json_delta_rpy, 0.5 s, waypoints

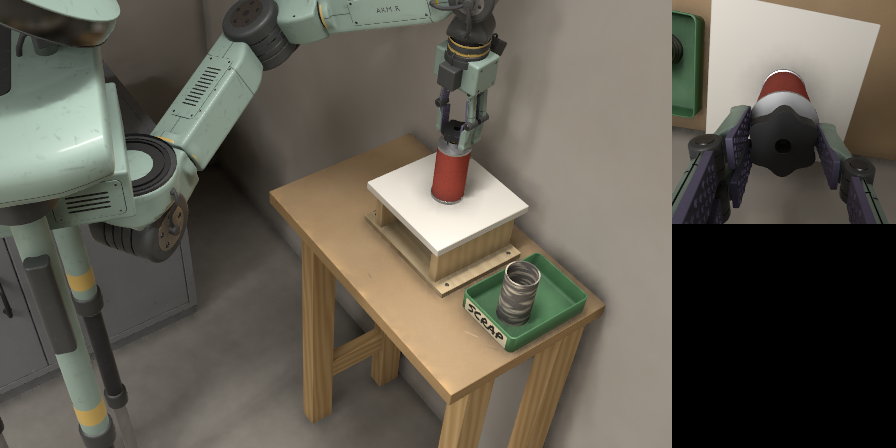R 744 62 1034, 0 0 -100, -48 88 0, 45. Base. Camera 253 -955 1897, 20 69 -70, 97 -26 2

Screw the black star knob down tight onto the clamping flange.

{"arm": {"position": {"x": 1.1, "y": 1.3, "z": -1.7}, "rotation": {"roll": 0.0, "pitch": 0.0, "yaw": -47.0}, "grip": 0.30}, "base": {"forward": -0.1, "left": 0.0, "turn_left": 0.0}}
